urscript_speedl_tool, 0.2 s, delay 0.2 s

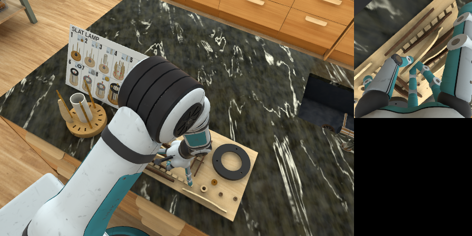R 36 874 377, -30 94 16, 47 0 88, 7, tips 0 -12 146, 110 -36 132, 7 9 147, -7 9 147, -111 -36 131. Base. Camera 954, 6 83 55, 100 -7 0

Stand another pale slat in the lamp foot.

speedl(in_tool([0.071, 0.001, -0.033, -0.01, 0.39, 0.00]), a=5)
rq_move(249)
set_thumb([0.000, 0.000, 0.000])
set_index([0.000, 0.000, 0.000])
set_middle([0.000, 0.000, 0.000])
set_ring([0.000, 0.000, 0.000])
set_little([0.000, 0.000, 0.000])
set_base([0.000, 0.000, 0.00])
